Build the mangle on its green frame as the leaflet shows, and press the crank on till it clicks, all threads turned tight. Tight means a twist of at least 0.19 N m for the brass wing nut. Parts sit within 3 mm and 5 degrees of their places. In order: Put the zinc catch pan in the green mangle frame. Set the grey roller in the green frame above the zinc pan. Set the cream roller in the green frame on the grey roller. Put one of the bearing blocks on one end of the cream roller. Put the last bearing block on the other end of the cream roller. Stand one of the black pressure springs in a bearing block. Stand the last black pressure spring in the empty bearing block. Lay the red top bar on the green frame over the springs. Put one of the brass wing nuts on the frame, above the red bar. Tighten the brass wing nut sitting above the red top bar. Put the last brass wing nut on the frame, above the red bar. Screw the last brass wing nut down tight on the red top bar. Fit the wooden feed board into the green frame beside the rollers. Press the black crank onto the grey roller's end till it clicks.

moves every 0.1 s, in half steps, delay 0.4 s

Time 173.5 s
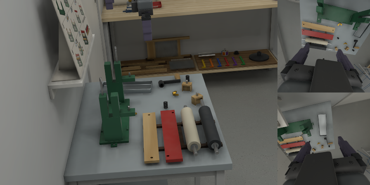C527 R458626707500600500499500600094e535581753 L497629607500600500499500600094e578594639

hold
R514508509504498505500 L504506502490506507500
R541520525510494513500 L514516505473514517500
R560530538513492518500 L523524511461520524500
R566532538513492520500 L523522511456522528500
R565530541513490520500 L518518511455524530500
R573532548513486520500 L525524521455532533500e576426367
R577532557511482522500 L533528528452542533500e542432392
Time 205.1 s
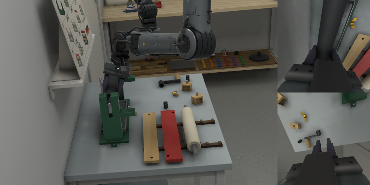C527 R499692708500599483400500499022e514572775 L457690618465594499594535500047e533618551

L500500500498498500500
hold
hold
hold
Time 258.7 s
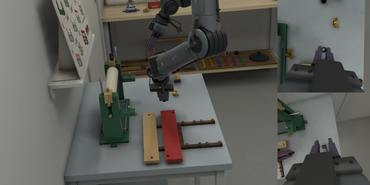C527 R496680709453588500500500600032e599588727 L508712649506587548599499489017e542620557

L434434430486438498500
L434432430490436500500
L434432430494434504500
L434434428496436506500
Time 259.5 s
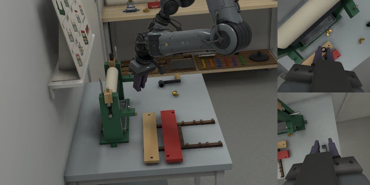C527 R496680709453588500500500600032e599588727 L484686622478594527576500565017e558614545

L446444440506448514500
L458458452504460512500
L470478466504470508500
L476494474502476506500
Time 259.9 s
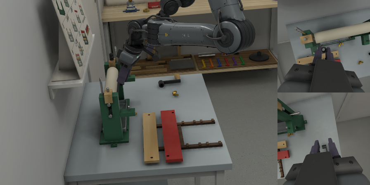C527 R496680709453588500500500600032e599588727 L470671607462592512537503593017e559611541

L486514486
L492528492500498502500
L500522498
hold
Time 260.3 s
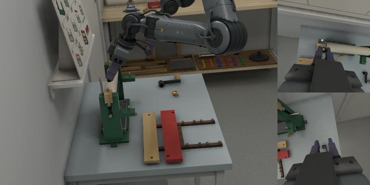C527 R496680709453588500500500600032e599588727 L460661595451587501502500600017e552609533

hold
hold
hold
hold
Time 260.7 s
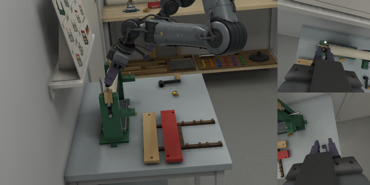C527 R496680709453588500500500600032e599588727 L458665594450587500499500600017e552610534

hold
L500502500
L502506500
L502508500
L500510500
L498510500
L502512500
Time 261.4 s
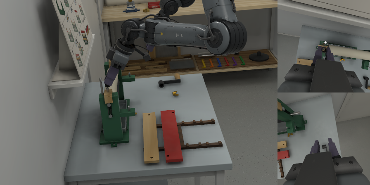C527 R496680709453588500500500600032e599588727 L458665594450587500499500600017e552610534

L504500500
hold
hold
hold
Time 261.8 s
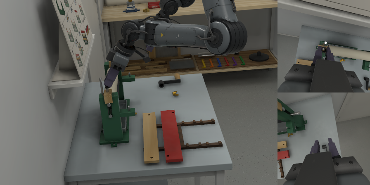C527 R496680709453588500500500600032e599588727 L458666594449586500499500600017e552610535

hold
hold
hold
L498502500
L498506500
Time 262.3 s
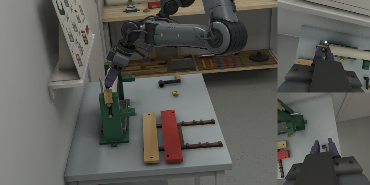C527 R496680709453588500500500600032e599588727 L458666594450587500499500600017e552610535

L498510500
L502514500
L500500500500500500500
L502500500500500498500
hold
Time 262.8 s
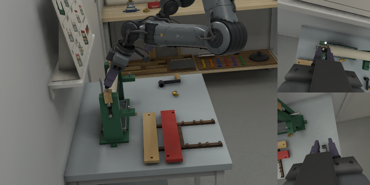C527 R496680709453588500500500600032e599588727 L458666594449586500499500600017e552610535

hold
hold
hold
hold
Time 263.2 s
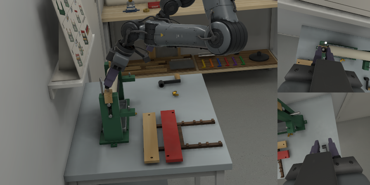C527 R496680709453588500500500600032e599588727 L458666594450586500499500600017e552610535

L502500500498500498500
L506500500
L504504500500500498500
L502510500
L502514500
L502512502
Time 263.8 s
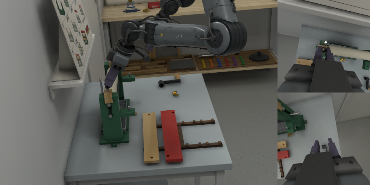C527 R496680709453588500500500600032e599588727 L458666594450587499499501600017e552610535

L504512502
L504512500
hold
hold
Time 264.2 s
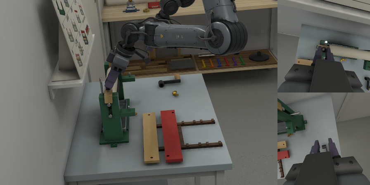C527 R496680709453588500500500600032e599588727 L458668593451587499499500600017e552610536

L504502502500500498515
hold
hold
hold
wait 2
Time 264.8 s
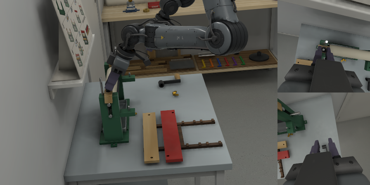C527 R496680709453588500500500600032e599588727 L458670593450587499499500600017e553610536

hold
hold
L512482500
L522466498
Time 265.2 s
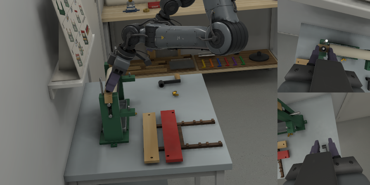C527 R496680709453588500500500600032e599588727 L459670594451587499499500600032e553610536

L528472496496506498500
L530490494494514496500
L536514488490524492500
L546534482482536486538
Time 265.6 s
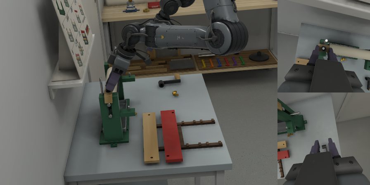C527 R496680709453588500500500600032e599588727 L460669594451587499499500600032e553610535

L560552476476552482500
L572568470472564478500
L582576466474570476500
L582574468480572474500
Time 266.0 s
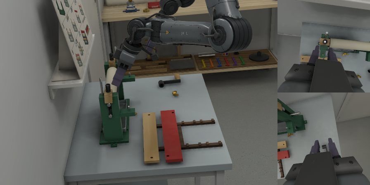C527 R496680709453588500500500600032e599588727 L467666592454589500510505599032e555606530

L582574468482574474500
L582574468484574476500
L580572466488574476500
L580570468492572476500
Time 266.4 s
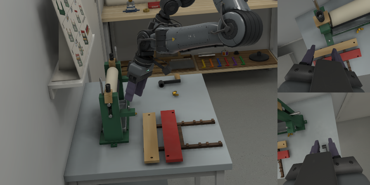C527 R496680709453588500500500600032e599588727 L482680586469595500555518582065e560600525

L568558474496562478500
L550542480496546484500
L526522488498524492500
L508508496
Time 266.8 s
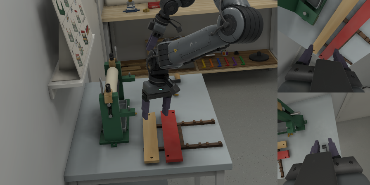C527 R496680709453588500500500600032e599588727 L500697578488599500593511536070e558597520

hold
hold
hold
L500520518
